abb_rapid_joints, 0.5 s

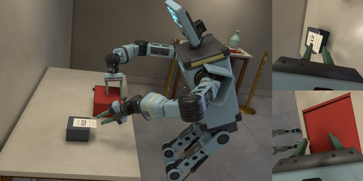R joints 113 20 -93 78 -70 70 -39, 534 -1 908, -17 42 -89, 99 8 -15, 72. L joints 122 65 -119 118 -162 44 4, 588 316 904, 82 -7 -56, -57 -7 -82, 32. Torso joints 408. Base. Camera 558 1504 1627, -9 -91 -41, -99 3 15
T_ROB_R: MoveAbsJ [113.1,19.6,-92.9,78.3,-69.7,69.9,-38.9], vmax, fine, tool0;
T_ROB_R: g_MoveTo 71.9;
T_ROB_L: MoveAbsJ [122.1,65.1,-118.9,117.9,-162.2,44.4,3.9], vmax, fine, tool0;
T_ROB_L: g_MoveTo 32.4;
Set_torso [408.1];
Set_base [0.0,0.0,0.0];

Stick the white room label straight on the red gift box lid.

T_ROB_R: MoveAbsJ [112.7,19.2,-93.0,77.5,-69.4,70.3,-39.0], vmax, fine, tool0;
T_ROB_R: g_MoveTo 72.2;
T_ROB_L: MoveAbsJ [119.4,61.0,-117.9,110.7,-162.0,41.0,4.4], vmax, fine, tool0;
T_ROB_L: g_MoveTo 39.3;
